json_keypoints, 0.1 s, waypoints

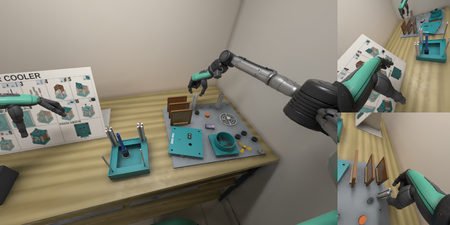R 632 -300 129, 0 0 -100, 64 77 0, 21, tips 15 21 124, 15 72 125, 6 43 75, -10 40 66, -22 39 60. L 501 322 192, -13 -11 -98, -64 77 0, 96, tips 15 12 123, 21 -106 124, 4 -106 125, -13 -107 122, -28 -104 102. Base. Head -14 41. Camera 109 -20 549, 69 -18 -70, -23 -97 1
{"right": {"points": [632.5, -300.1, 249.3, 618.9, -316.0, 129.3, 645.3, -284.3, 129.2], "thumb": [15.1, 21.3, 124.1], "index": [14.9, 71.8, 124.9], "middle": [6.4, 43.2, 74.7], "ring": [-10.2, 40.4, 66.3], "little": [-21.7, 38.8, 59.8]}, "left": {"points": [517.4, 335.2, 310.2, 464.0, 366.3, 192.1, 538.6, 277.5, 191.9], "thumb": [15.1, 12.0, 123.1], "index": [21.1, -105.7, 124.2], "middle": [4.0, -106.2, 125.3], "ring": [-12.5, -106.9, 121.5], "little": [-28.1, -104.4, 102.2]}, "base": [0.0, 0.0, 0.000], "head": [-0.237, 0.719]}

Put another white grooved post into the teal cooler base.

{"right": {"points": [632.3, -301.0, 246.8, 619.1, -316.8, 126.8, 645.1, -284.7, 126.8], "thumb": [15.2, 21.0, 124.1], "index": [14.8, 71.9, 124.9], "middle": [6.2, 43.4, 74.6], "ring": [-10.2, 40.5, 66.4], "little": [-21.4, 38.7, 59.9]}, "left": {"points": [517.3, 335.7, 310.5, 463.8, 366.7, 192.4, 538.5, 278.0, 192.3]}, "base": [0.4, -0.3, 0.001], "head": [-0.218, 0.715]}
